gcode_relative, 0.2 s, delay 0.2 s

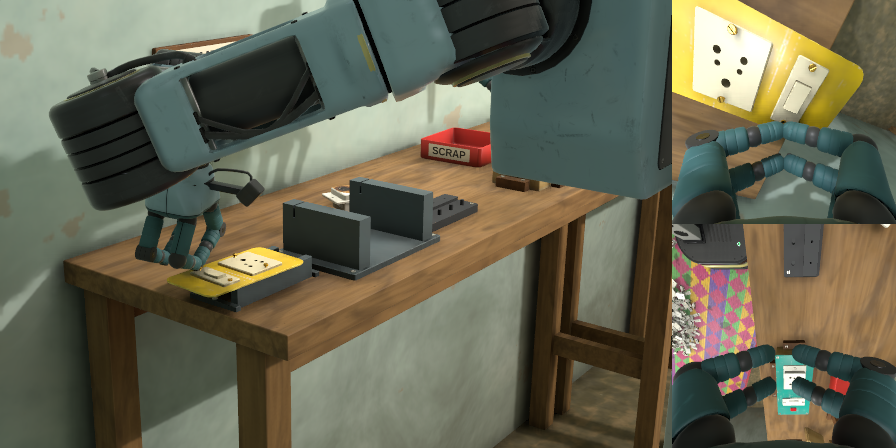R 393 -432 144, 0 0 -100, 100 0 0, 14, tips 19 -15 109, 19 15 109, -19 15 109, -19 -15 110. L 493 154 27, 11 0 -99, -35 94 -4, 0, tips 19 5 107, 19 -7 107, -19 -6 108, -19 6 108. Base. Camera -313 898 434, 59 -75 -31, -79 -62 0

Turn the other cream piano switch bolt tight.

T1 G91 G1 X0.0 Y0.0 Z0.0 A0.0 B0.0 C0.0 S13.4
T2 G91 G1 X-0.5 Y-1.3 Z-0.5
